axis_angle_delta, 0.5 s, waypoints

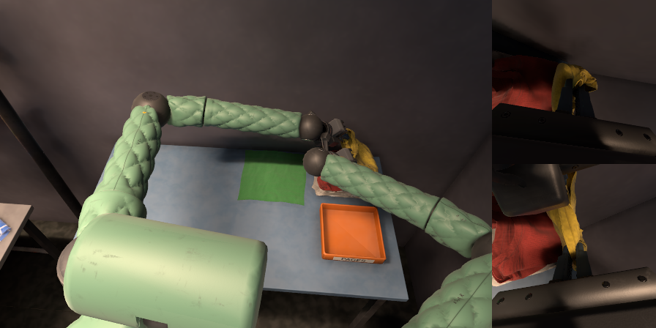R 854 -9 168, 76 -34 -56, 32 -56 77, 8. L 944 58 175, 69 -41 -59, 32 -56 77, 7. Base. Camera 23 -140 1097, 52 36 -77, 56 -83 -1

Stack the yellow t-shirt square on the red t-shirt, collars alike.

right position: -0.9 1.5 -2.0; rotation: -0.89 -0.45 0.00 3.9; gripper: 0.5
left position: -0.9 1.6 -2.2; rotation: -0.85 -0.53 -0.01 3.6; gripper: 0.6
base: 0.0 0.0 0.0
